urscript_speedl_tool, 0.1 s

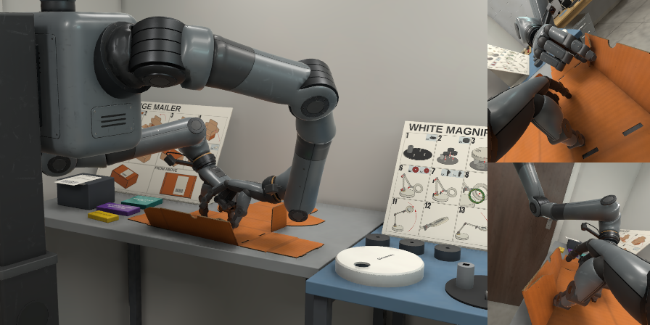R -59 438 1604, -62 79 2, -62 -50 60, 47, tips 17 3 124, 28 90 125, 6 44 75, -13 40 67. L -59 476 1714, 0 100 0, -82 0 58, 51, tips 17 0 124, 28 -92 125, 6 -44 75, -13 -40 67. Base. Camera 494, 0 19 98, 100 -1 0

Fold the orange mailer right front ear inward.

speedl(in_tool([0.002, -0.002, 0.003, 0.00, 0.00, 0.00]), a=5) # right
rq_move(128) # right
set_thumb([0.009, -0.011, -0.012]) # right
set_index([0.000, 0.000, 0.000]) # right
set_middle([0.000, 0.000, 0.000]) # right
set_ring([0.000, 0.000, 0.000]) # right
speedl(in_tool([0.000, 0.000, 0.000, 0.00, 0.00, 0.00]), a=5) # left
rq_move(164) # left
set_thumb([-0.001, -0.012, -0.007]) # left
set_index([0.000, 0.000, 0.000]) # left
set_middle([0.000, 0.000, 0.000]) # left
set_ring([0.000, 0.000, 0.000]) # left
set_base([0.000, 0.000, 0.00])
